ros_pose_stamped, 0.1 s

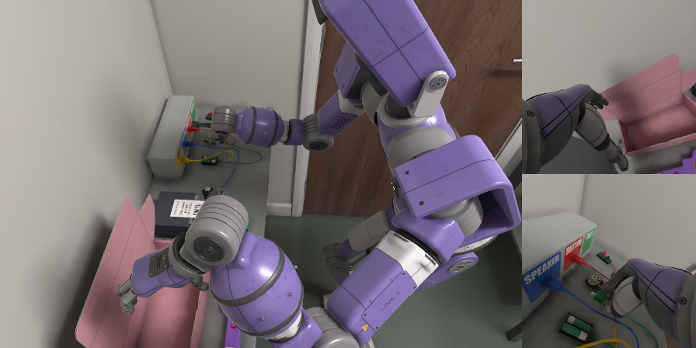R 466 -409 55, 17 -3 -98, -18 -98 0, 7, tips 16 34 124, 24 58 125, 6 53 125, -10 40 61. L 545 251 369, 0 0 -100, -100 0 0, 96, tips 15 12 123, 21 -106 124, 4 -106 125, -13 -107 122. Base. Camera 405 531 987, -6 -64 -77, -99 11 -2
right_pose: {position: {x: 0.4661, y: -0.4091, z: 0.0547}, orientation: {x: 0.992, y: -0.093, z: 0.087, w: 0.007}}
right_gripper: {position: 0.0065}
right_thumb: {thumb_x: 0.0157, thumb_y: 0.0340, thumb_z: 0.1241}
right_index: {index_x: 0.0243, index_y: 0.0579, index_z: 0.1254}
right_middle: {middle_x: 0.0064, middle_y: 0.0530, middle_z: 0.1251}
right_ring: {ring_x: -0.0101, ring_y: 0.0403, ring_z: 0.0613}
left_pose: {position: {x: 0.5446, y: 0.2506, z: 0.3688}, orientation: {x: 0.707, y: -0.707, z: 0.000, w: 0.000}}
left_gripper: {position: 0.0960}
left_thumb: {thumb_x: 0.0150, thumb_y: 0.0120, thumb_z: 0.1231}
left_index: {index_x: 0.0211, index_y: -0.1057, index_z: 0.1242}
left_middle: {middle_x: 0.0040, middle_y: -0.1062, middle_z: 0.1253}
left_ring: {ring_x: -0.0125, ring_y: -0.1069, ring_z: 0.1215}
base: {forward: 0.0000, left: 0.0000, turn_left: 0.000}

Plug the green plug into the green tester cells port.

right_pose: {position: {x: 0.4695, y: -0.4411, z: 0.0771}, orientation: {x: 0.991, y: -0.099, z: 0.086, w: 0.007}}
right_gripper: {position: 0.0000}
right_thumb: {thumb_x: 0.0175, thumb_y: 0.0535, thumb_z: 0.1167}
right_index: {index_x: 0.0224, index_y: 0.0487, index_z: 0.1222}
right_middle: {middle_x: 0.0054, middle_y: 0.0430, middle_z: 0.1200}
right_ring: {ring_x: -0.0101, ring_y: 0.0408, ring_z: 0.0587}
left_pose: {position: {x: 0.5444, y: 0.2506, z: 0.3685}, orientation: {x: 0.707, y: -0.707, z: 0.000, w: 0.000}}
base: {forward: 0.0001, left: 0.0000, turn_left: 0.000}
